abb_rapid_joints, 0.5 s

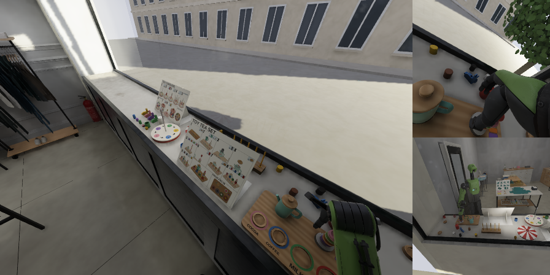R joints 9 24 125 -106 42, 467 -308 117, 0 0 -100, 77 -64 0, 67, tips 15 6 125, 24 88 126, 6 88 125, -10 40 66. Torso joints 822. Base. Camera 131 29 672, 73 26 -63, 34 -94 0
MoveAbsJ [9.4,24.1,124.5,-105.5,41.7], vmax, fine, tool0;
g_MoveTo 67.3;
Set_thumb [15.2,5.6,124.7];
Set_index [23.6,87.8,125.5];
Set_middle [6.4,87.9,125.3];
Set_ring [-9.9,40.0,65.8];
Set_torso [822.3];
Set_base [0.0,0.0,0.0];

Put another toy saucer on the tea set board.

MoveAbsJ [16.0,31.7,108.2,-103.7,56.2], vmax, fine, tool0;
g_MoveTo 67.2;
Set_thumb [15.2,5.8,124.7];
Set_middle [6.4,88.4,125.3];
Set_ring [-9.9,39.8,65.1];
